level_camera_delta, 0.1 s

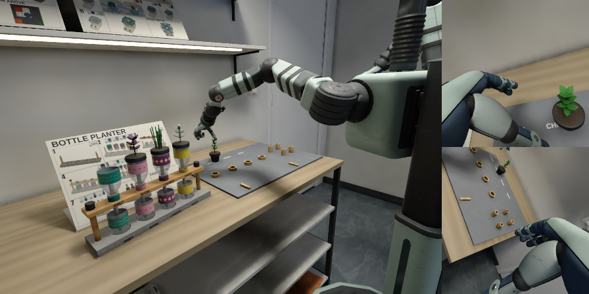R 653 85 1066, 0 100 1, -91 -1 42, 81, tips 13 -10 103, 18 89 104, 3 90 105, -11 90 102. L -83 262 1078, 22 89 39, 88 -1 -47, 81, tips 13 8 104, 20 -87 105, 6 -86 105, -8 -34 55. Base. Camera 1218, -2 28 96, 100 5 0

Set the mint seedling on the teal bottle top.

R500500500 L510519530501504501500t500500500i500500500m500500500r500500500 B500500500
